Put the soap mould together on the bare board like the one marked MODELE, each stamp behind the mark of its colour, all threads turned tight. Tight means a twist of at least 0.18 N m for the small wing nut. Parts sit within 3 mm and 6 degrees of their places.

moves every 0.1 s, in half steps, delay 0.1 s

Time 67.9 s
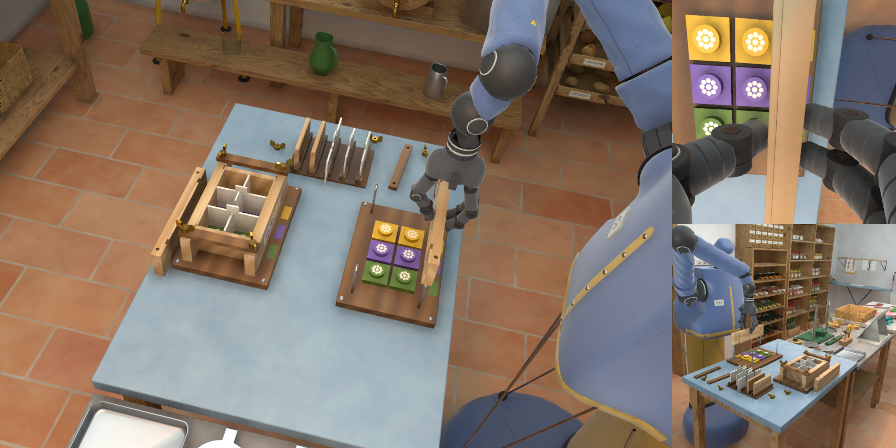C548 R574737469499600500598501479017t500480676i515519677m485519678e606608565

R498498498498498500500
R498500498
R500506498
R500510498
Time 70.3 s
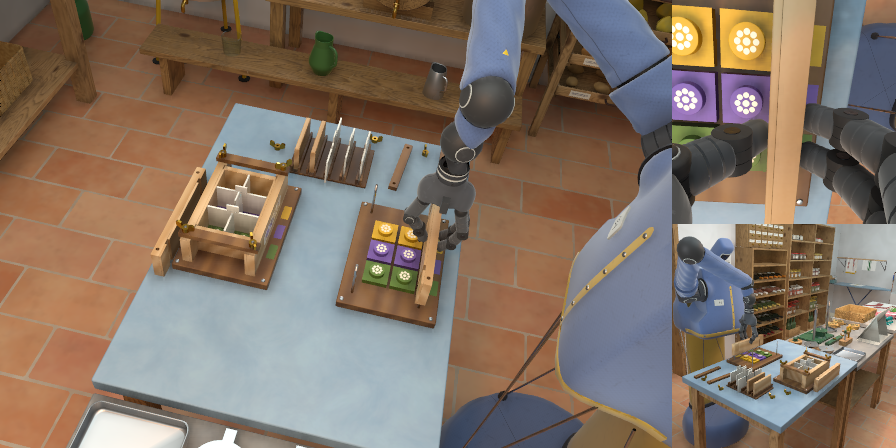C548 R574756469500600499598500480017t500480676i515519677m485519678e594621564

R503530496e483528503
R502524498e489522504
R502516498
R500510498
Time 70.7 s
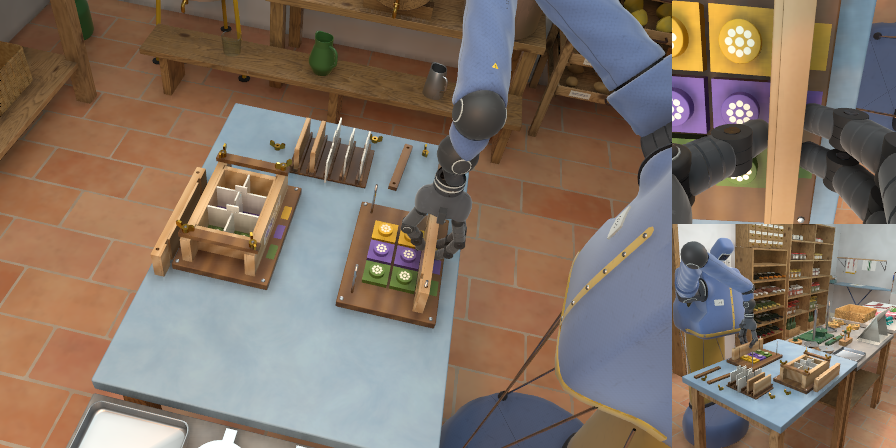C548 R574762469500600499598500480017t500480676i515520677m485519678e591625564

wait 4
R503500496t500507497i500494498m500494498
Rt500499500i500499500m500499500
Rt500498500i500502500m500502500
Rt500498500i500503500m500503500
R500500498t500497500i500504500m500504500
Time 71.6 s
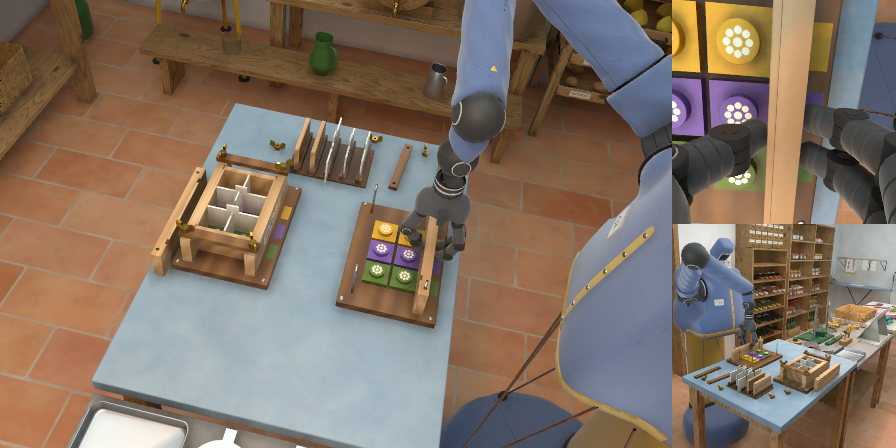C548 R574762469500600499598500480020t500478676i515521678m485521678e590626564

Rt500494500i500506500m500506500
hold
hold
hold
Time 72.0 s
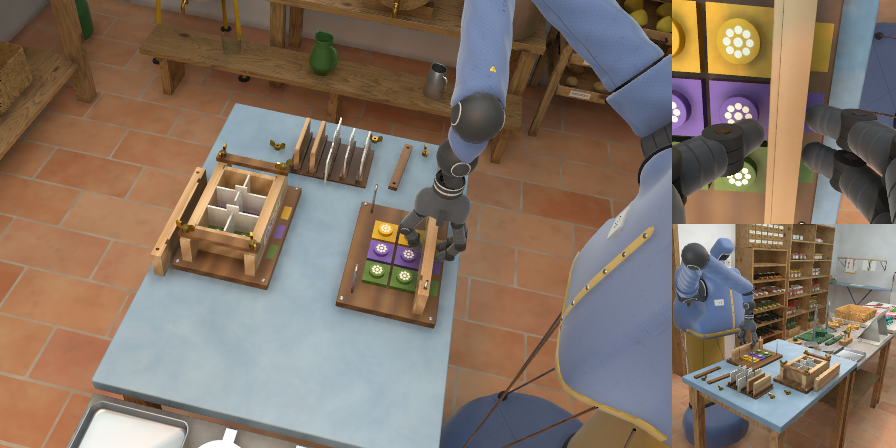C548 R574762469500600499598500480033t500472676i515527678m485527678e590626564

Rm500501500
R501490496
R501474496
R492454500
R473440505
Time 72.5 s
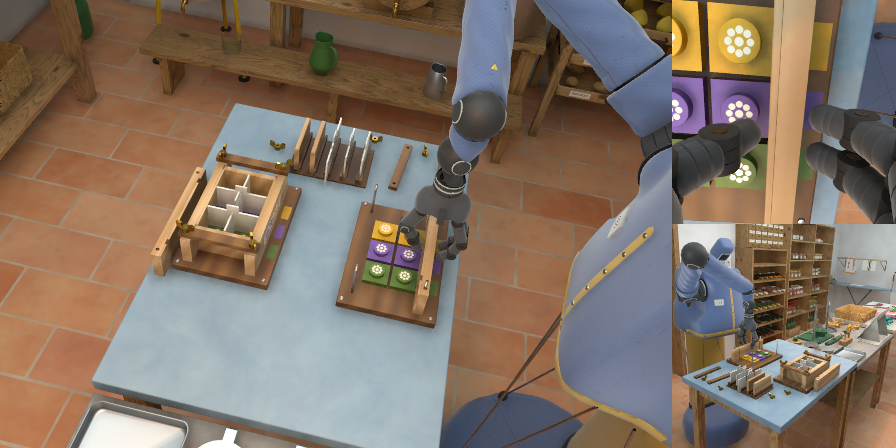C548 R574759469500600499598500480033t500472676i515527678m485527678e593623564

R442444513e533472511
R408462521e515486505
R385480526e500502500
R380490529e489510496
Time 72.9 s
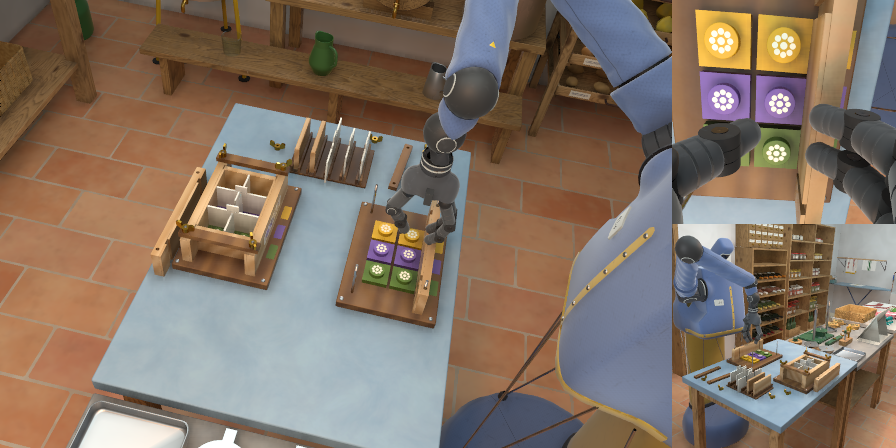C548 R559750473500600499598500480033t500472676i515527678m485527678e596619565

R380490529e484510491
R380488529e477508483
R380490529e472510478
R380490529e471510474
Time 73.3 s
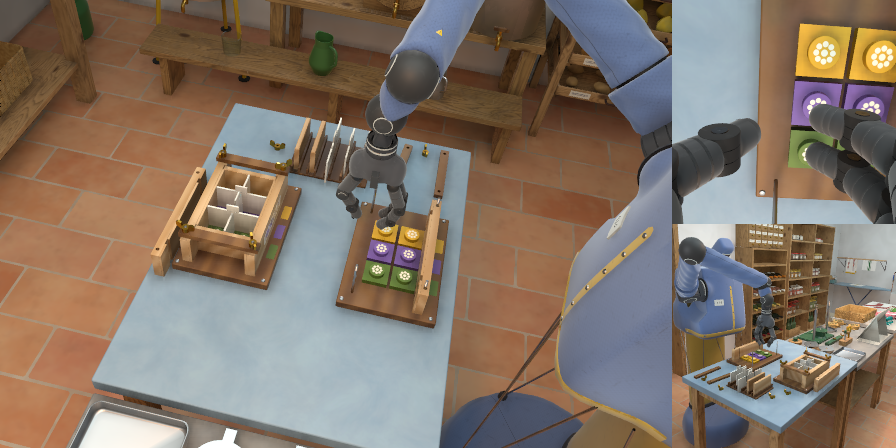C548 R534748479501600499598499480033t500472676i515527678m485527678e592620561

R378490529e466510467
R378490529e463512462
R380490527e459512457
R380492529e456514453
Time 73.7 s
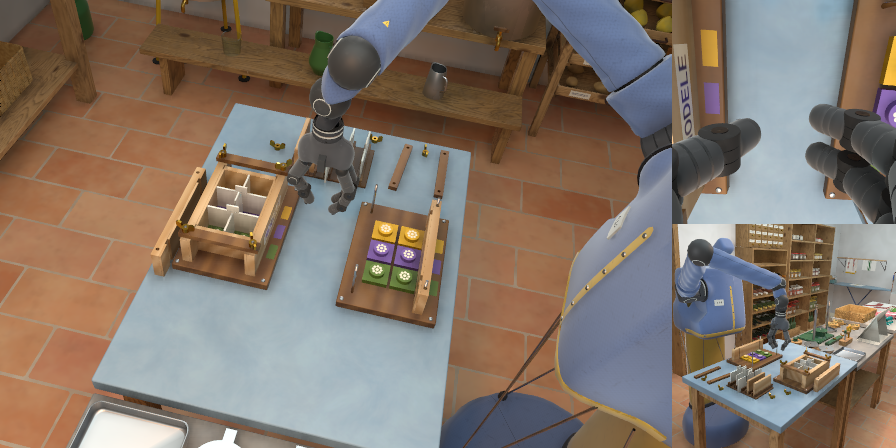C548 R508746486501600499598499480033t500472676i515527678m485527678e584622553

R378490529e451516448
R378490529e448520441
R378492529e446524434
R380498529e443532428
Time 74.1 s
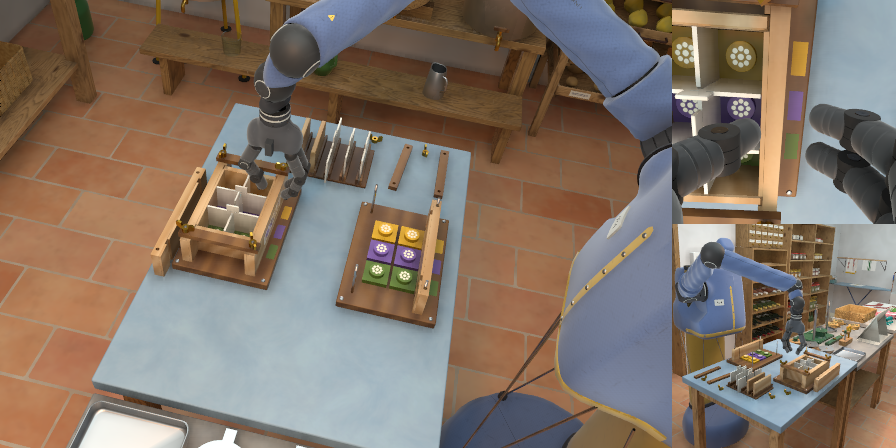C548 R483744493501600499598498480033t500472676i515527678m485527678e574625541

R380506527e438542421
R378516527
R387526527504502503500
R398530523
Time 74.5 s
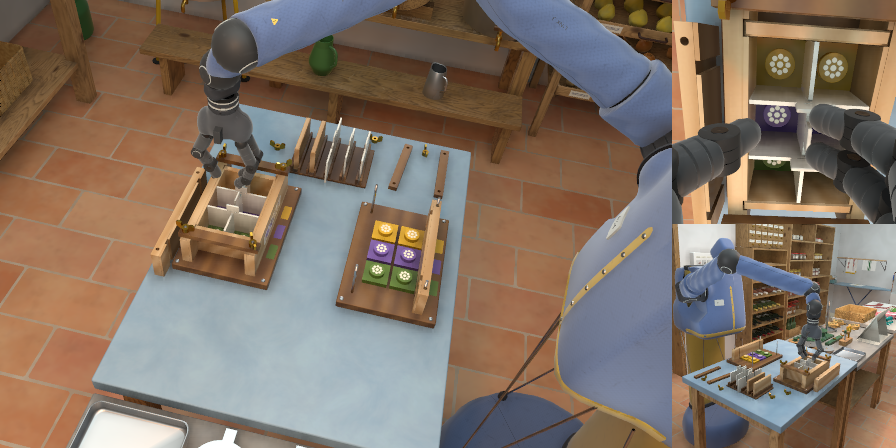C548 R455747500502600499598498480033t500472676i515527678m485527678e561635523

R421528517
R447520510
R471510504501500504500
R490502500
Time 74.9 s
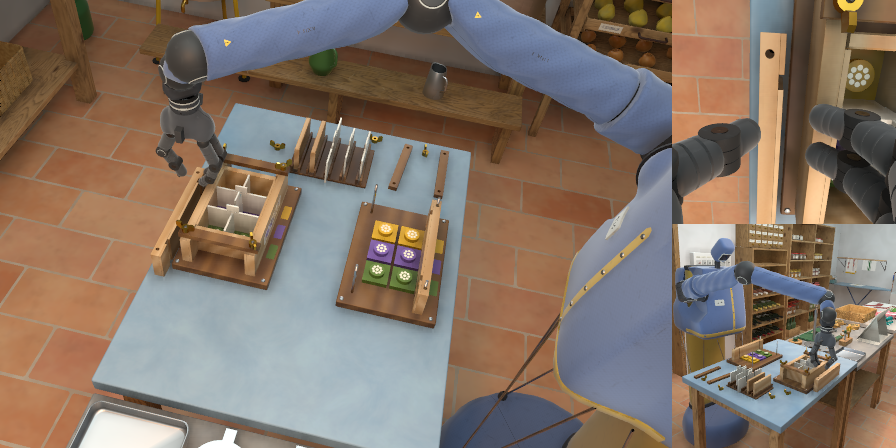C548 R442752503501600499598499479033t500472676i515527678m485527678e554646511

hold
hold
R501500496
R501496496
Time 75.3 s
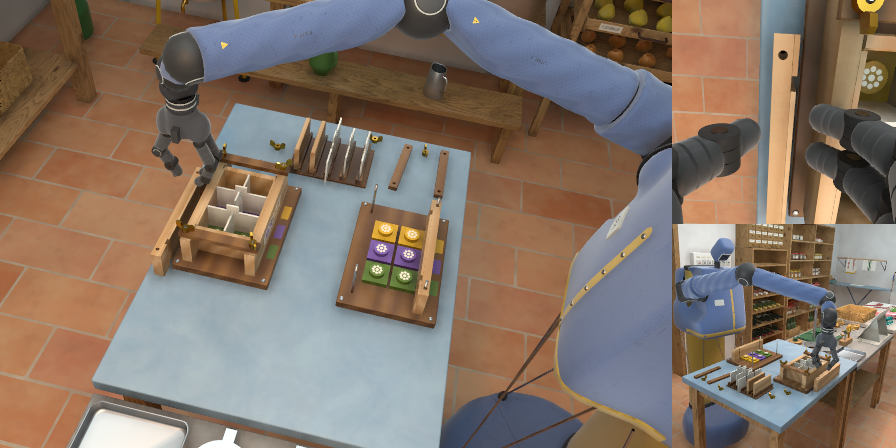C548 R441752503500600499598500480033t500472676i515527678m485527678e554646511

R503486496e494498487
R502472498e494484489
R502458498e492474488
R502448498e492468488
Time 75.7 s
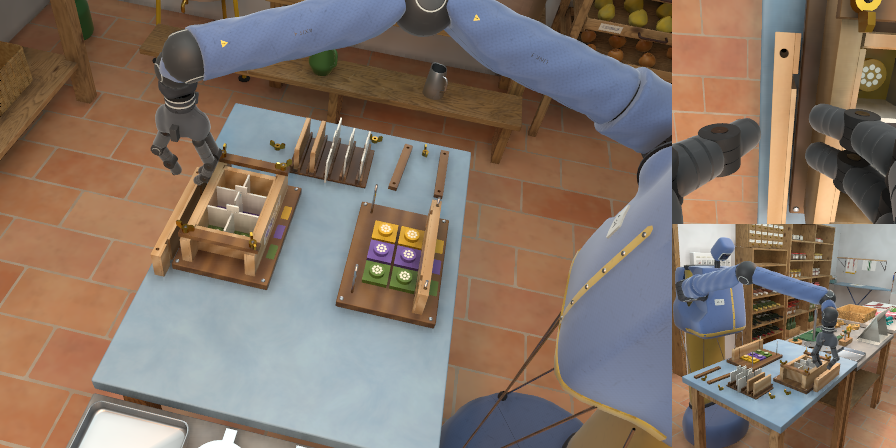C548 R441748503500600499598500480033t500472676i515527678m485527678e554640511

R503442496e494466487
R502450498e493470486
R502458498e492474488
R502458498e492474490
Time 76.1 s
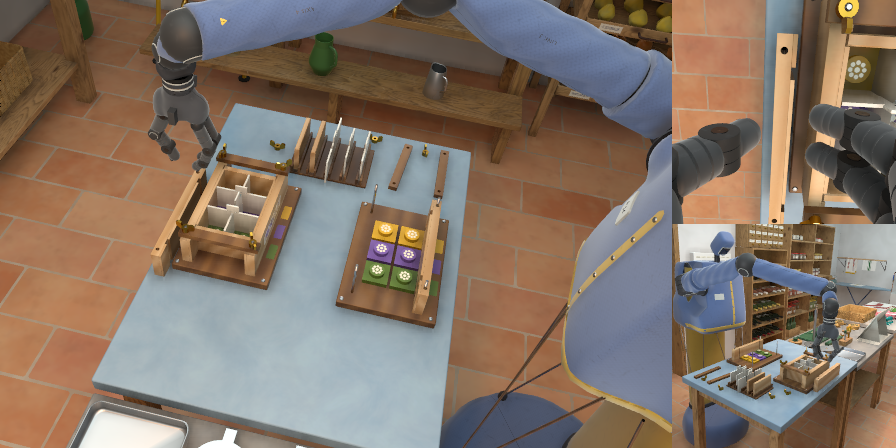C548 R441738503500600500598500480033t500472676i515527678m485527678e554631510

R503454496e492472490
R503452496e492468488
R503450496e493466486
R503452496e492470488
